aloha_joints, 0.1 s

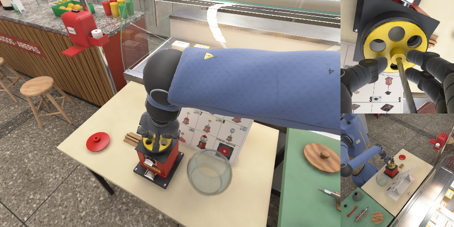R joints 116 43 -107 131 -64 -5 84, 667 -105 212, 34 22 -91, -9 97 20, 27, tips 0 -26 177, 15 23 178, -15 23 178. Torso joints 577. Base. Camera 328 -245 709, 65 18 -74, 24 -97 -2
[2.017, 0.754, -1.874, 2.287, -1.122, -0.092, 1.471, 0.18, 0.000, -0.026, 0.177, 0.015, 0.023, 0.178, -0.015, 0.023, 0.178, 0.577, 0.000, 0.000, 0.000]

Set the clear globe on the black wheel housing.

[2.022, 0.755, -1.870, 2.291, -1.126, -0.086, 1.477, 0.24, 0.000, -0.033, 0.177, 0.015, 0.031, 0.178, -0.015, 0.031, 0.178, 0.577, 0.000, 0.000, 0.000]
